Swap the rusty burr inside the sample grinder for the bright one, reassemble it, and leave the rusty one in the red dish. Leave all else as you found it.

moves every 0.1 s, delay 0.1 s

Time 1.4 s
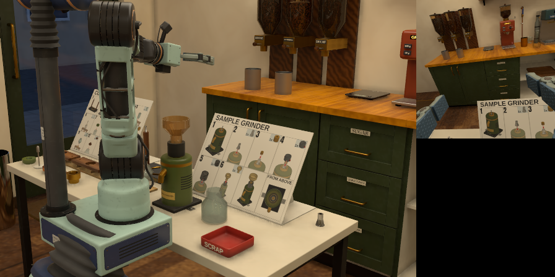C515 R485546656558522578581489442138e449512515

hold
B495498500
B483494500
B468490500
B458486500
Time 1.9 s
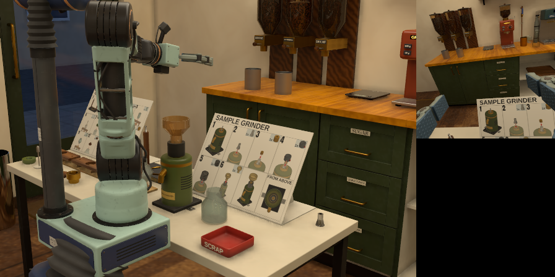C515 R482547649559522578581489442138e445512509

B457486500
B464488500
B479493500
hold
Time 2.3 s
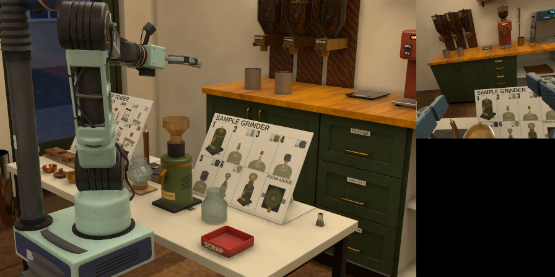C515 R475546634558522578581489442138e438512494

hold
hold
hold
hold
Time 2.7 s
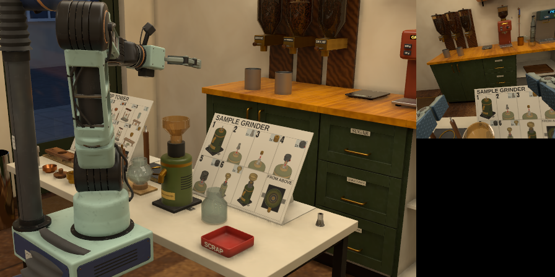C515 R475546635558522578581489442138e439512495

hold
R499506502503502509500
R498512504507505520500
R497513504511509531500
R497511503514512538500
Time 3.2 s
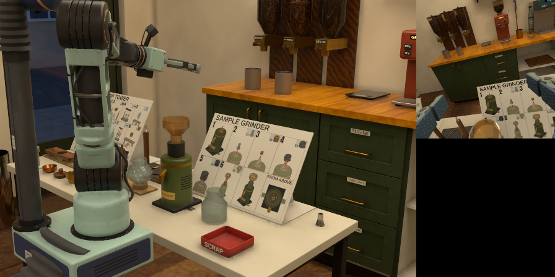C515 R475550636557528577578510438138e439511497

R497511503515515540500
R497512504514517541500
R497512504513518540500e505496511
R497511503513520539500e505497511
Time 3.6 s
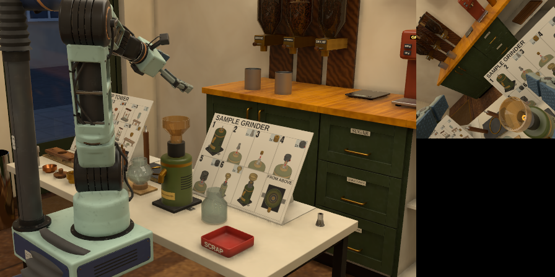C515 R474555637552546572538563432138e440509501

R497511503512522540500
R497511503510523539500
R498511503510525538500
R498511503509526537500
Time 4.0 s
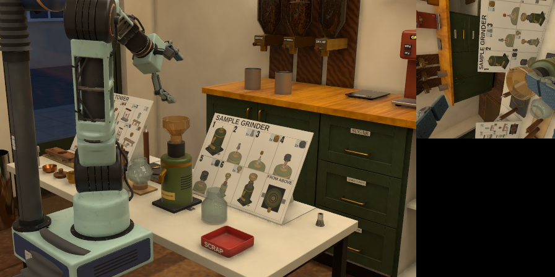C515 R472560639543563565471578444138e440508506

R497511503507528537500
R497511503506529536500
R497512504505531535500
R498511503503532534500
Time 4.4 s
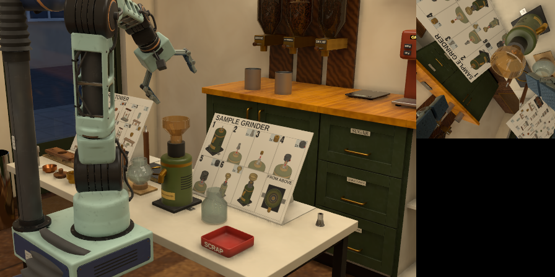C515 R471565640530577556415549479138e439506515

R497512504502533532500
R497512504501532530500
R499513505500522520500
R500512505499511510500
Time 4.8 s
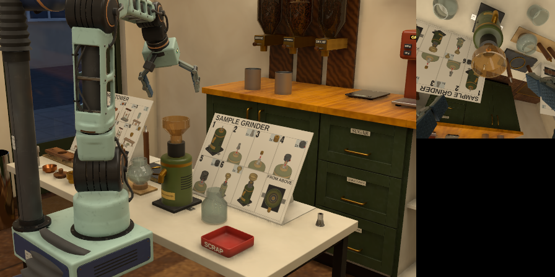C515 R470570642517587547403505525138e437505524

R500507503
hold
hold
R500500499501500500500
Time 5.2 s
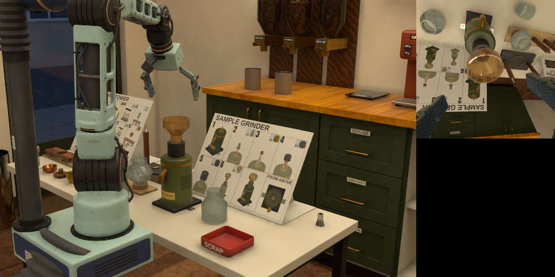C515 R470572643515588545405500530138e437505526

hold
R500500500500500500500
R500501501499500500485
R499507499
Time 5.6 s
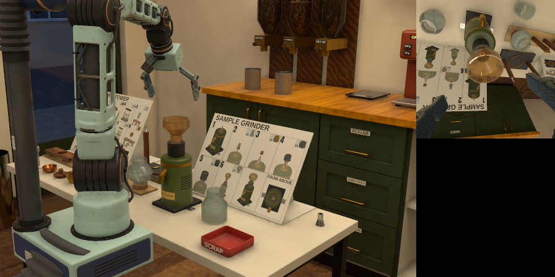C515 R470572643515588546405500531138e437505526

R498514498500499500477
R498524500
R499532504499499500500
R501532509
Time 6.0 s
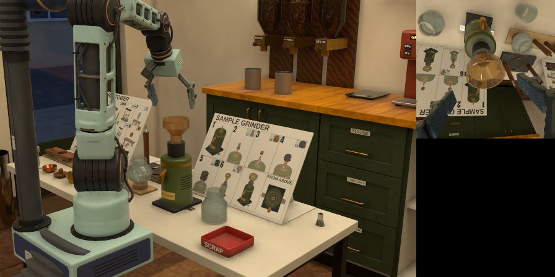C515 R469581643514588545404500530114e437504528

R503528512
R503521510
R502514507
R501506503
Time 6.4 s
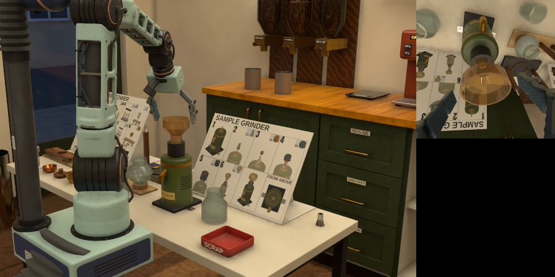C515 R470592647514589544404500529114e437505536

hold
hold
R500500500500500500460
hold
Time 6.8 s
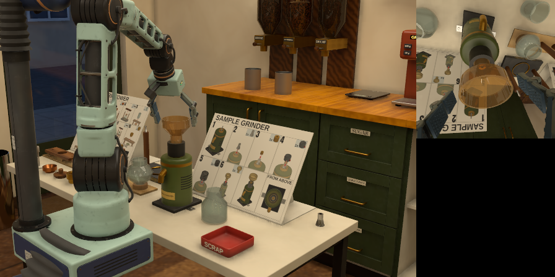C515 R471592648514588545404500529114e437505536

hold
hold
hold
hold
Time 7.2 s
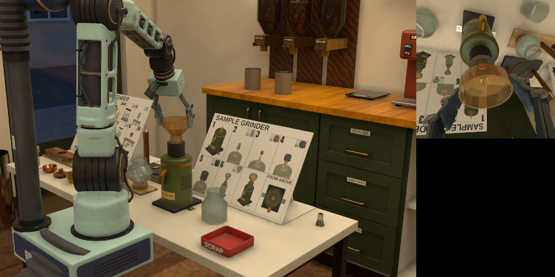C515 R470592648514588545404500529088e437505536

hold
hold
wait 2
R500496500
R500491500
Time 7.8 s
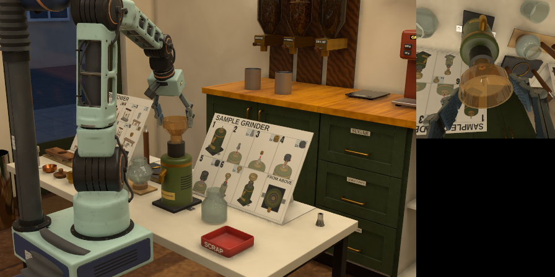C515 R470592648514588545404500529088e437505536

R500485500
R501485500
R504480496
R510478490500501500500
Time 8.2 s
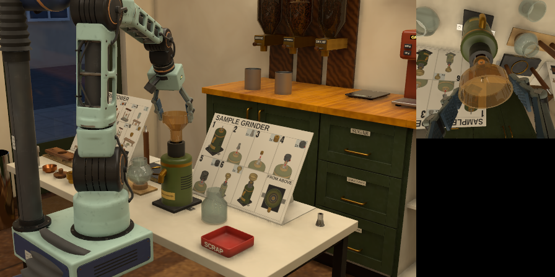C515 R471586648514588544404500529088e437505533

R521487481500504500500
R531501472499507500500
R536512467499510501500
R537518467499512501500
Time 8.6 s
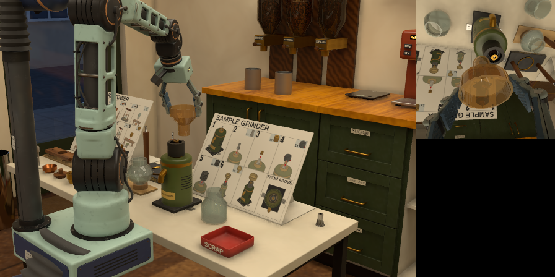C515 R481583638517589543407500536088e437505527

R536522468498512500500
R536525468498512500500e503500495
R534526469499513500500
R534528469499513500500
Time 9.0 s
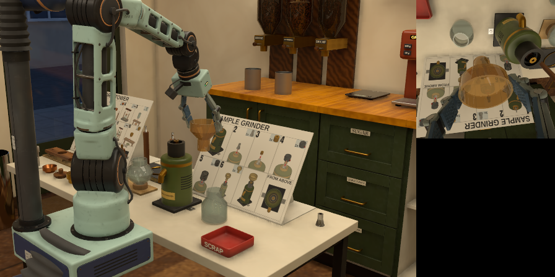C515 R497593624523590538415499553088e438505525

R534529469499513499500
R533529471500512499500
R532530471500512499500
R532532470500513499500
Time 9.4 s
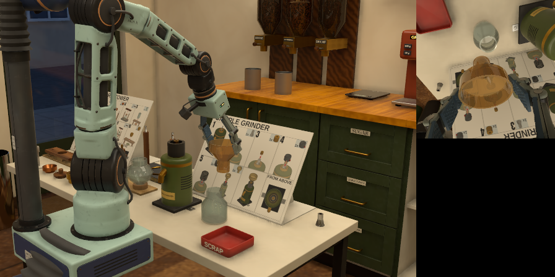C515 R512606610530590533426500568088e439505529

R532534471500513499500
R530534473501512499500
R529535474501511498500
R527537476501510498500
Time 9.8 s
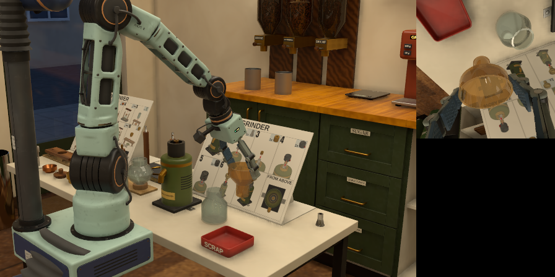C515 R525621598536589528440500580088e443505541

R521536482500506499500
R513533488500503499500
R506525494
R501517498500500500500
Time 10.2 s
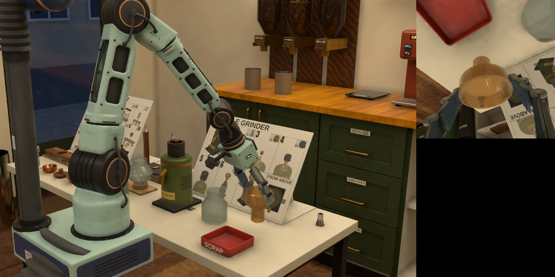C515 R533636591540588525448500585088e454509549

R499508500
hold
hold
hold
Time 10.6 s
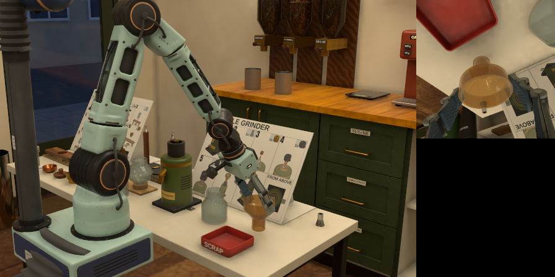C515 R533639591540588525447500585088e456509549

hold
R500500500
R500502500
R500504500
R500505500
R500505500
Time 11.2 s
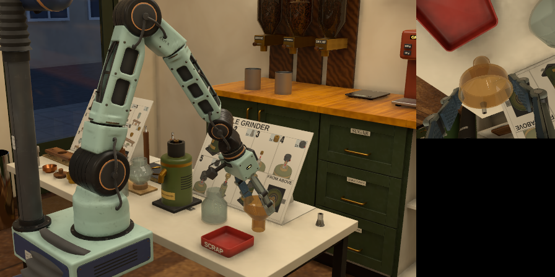C515 R533640591540588525447500585088e457509549

R500505500
R500505500
R500505500
R500506500
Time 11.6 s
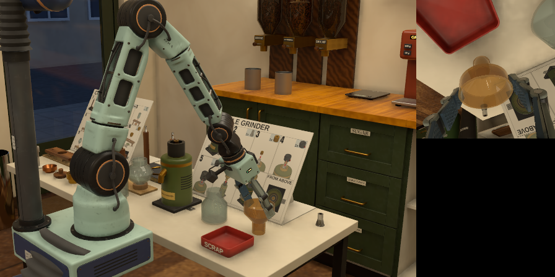C515 R533643591540588525447500585088e460510549

R500506500
R500506500
R500500500
hold
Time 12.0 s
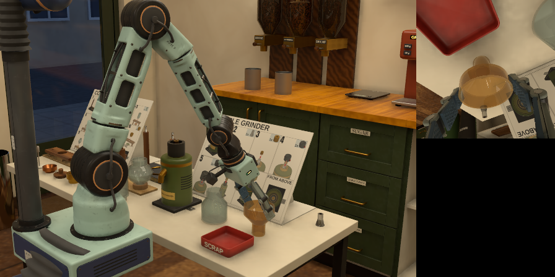C515 R533644591540588525447500585088e461510548

hold
hold
hold
hold
R500500500500500500526
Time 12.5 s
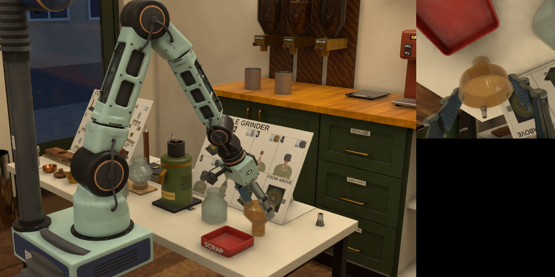C515 R533644591540588525447500585088e461510549

hold
hold
hold
hold
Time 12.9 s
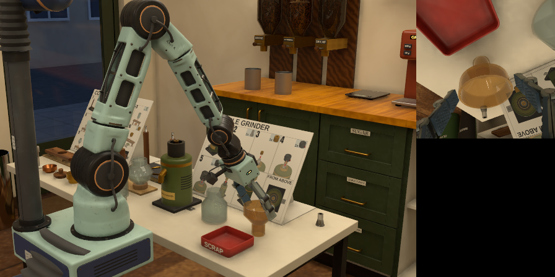C515 R533644591540588525447500585114e461510548

hold
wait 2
R497493498
R494485496500500500497
R489477495
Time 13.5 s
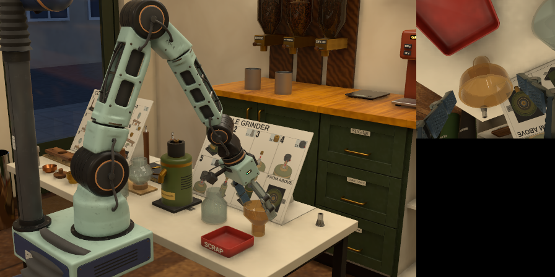C515 R533641591540588525447500585114e456509548

R487473493499501501500
R485474496499503503493e472492484
R485478502497507506500e481495485
R487481504496511507500e488498492
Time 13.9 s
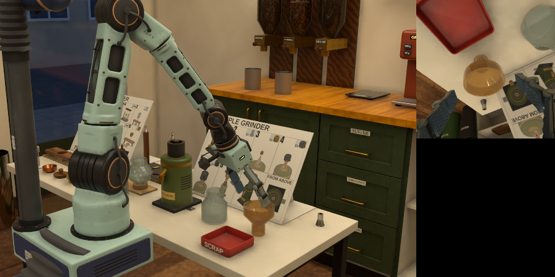C515 R526630589538590523450499586104e444506542

R487482506495512508500e492499495
R485480508496516510493e497499499
R480476514498527516500
R475474521499536520491
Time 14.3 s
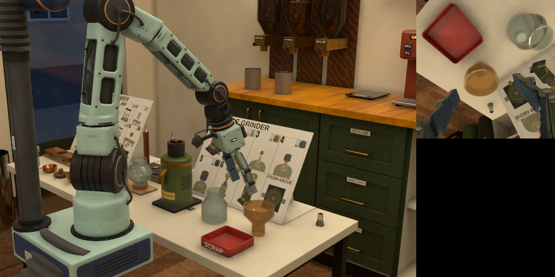C515 R520622592528595510471498596097e442505541

R472475527499540522500
R470477529500541520491
R470478532501543512500
R469477534501546505494
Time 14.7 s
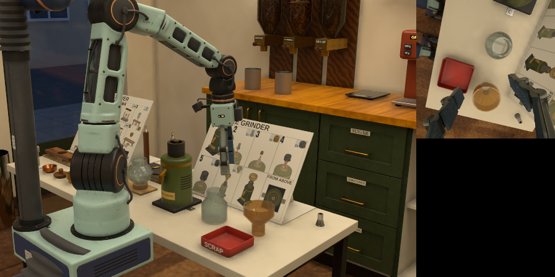C515 R508610603503600500533499594082e443507551

R469479536501546502500
R469480537501547501500
R470483537500547501500
R469484538501547501500e487505517
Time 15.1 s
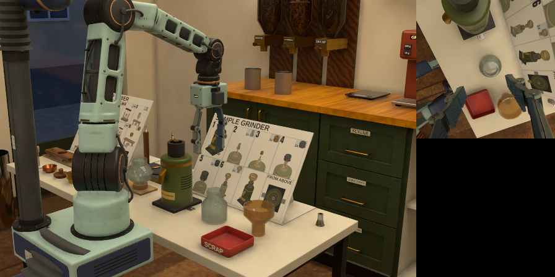C515 R494601618501600500587499550078e439508554

R470487538501546501500
R471489536501544501500
R478495529500534500500
R483498522500526500500
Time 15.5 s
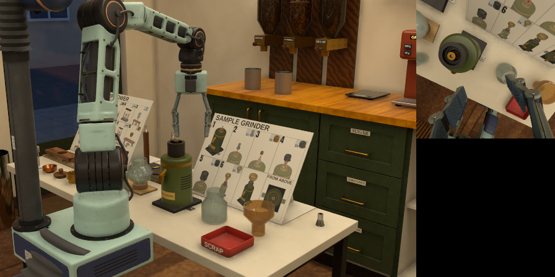C515 R482595634501600500599499486078e433511563

R485500519501523501500
R487501518501522501500e480510521
R488507517500521500500e461521535
R486512518500520500500e449534543
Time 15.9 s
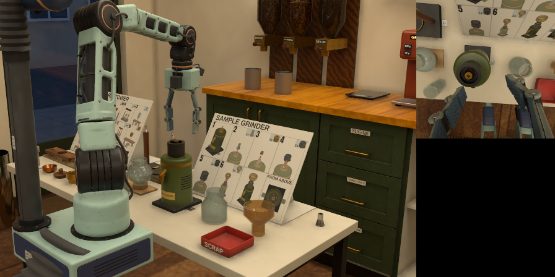C515 R475596643500600500588500452078e423516573

R488514517500519500500e448544546
R492521512501515499500e459542539
R497529505501511500500e474533526
R501527500500507500500e487521515
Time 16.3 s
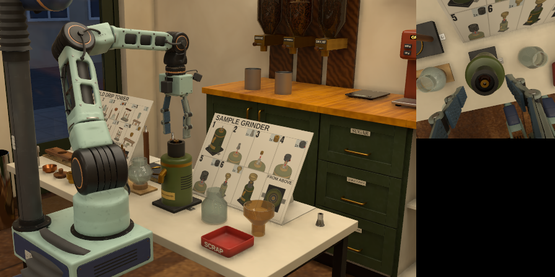C515 R470604649501600500573500431078e405533589

R501519499500502500471e495510507
R500509499e498503502
R500503500e500500501
hold
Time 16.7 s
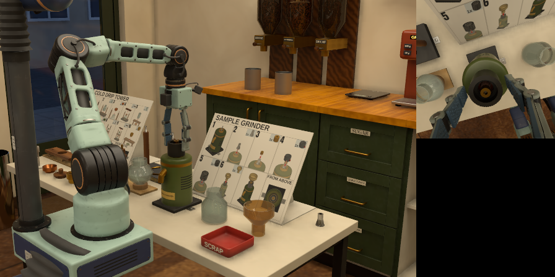C515 R471611648500600501570500429065e404536591

hold
R500500500
hold
hold
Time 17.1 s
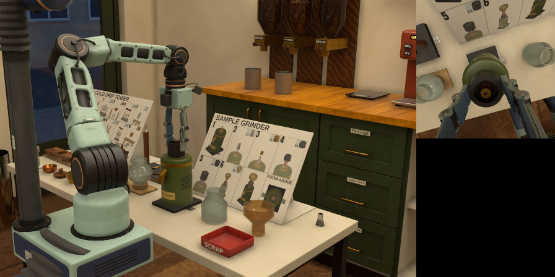C515 R471611648500600500570500429056e404536591

R500500500500488500500
R500500500500473500500
R500500500500460500500
R500500500500452500500
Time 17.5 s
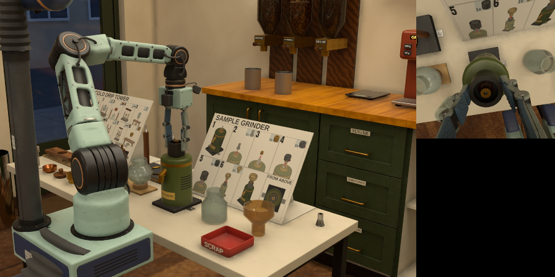C515 R471611649500600501587500450056e407532589

R500500500500448499500
R500500500500447499500e512487490
R500500500500446499500
R500500500500446499500
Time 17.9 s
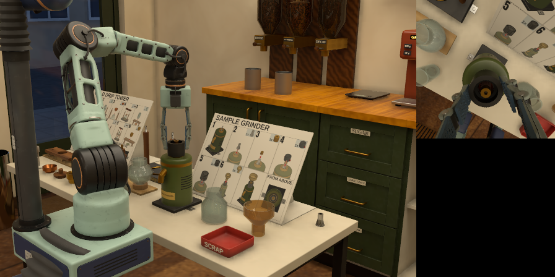C515 R471611649500600501596500527056e413525584

R500500500500446499500
R500500499500446499500
R501500499500447499500e512491491
R501500499500447499500
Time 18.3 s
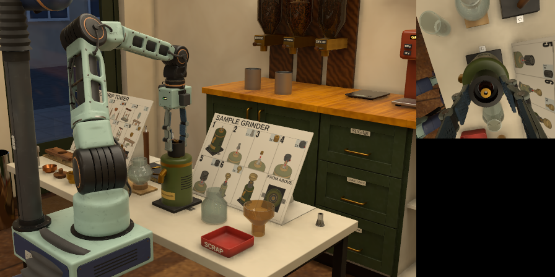C515 R470611648500600500546500589056e419521580

R501500500501446500500
R501500500501446500500
R501500500500447500500
R501500500500447500500e510496494
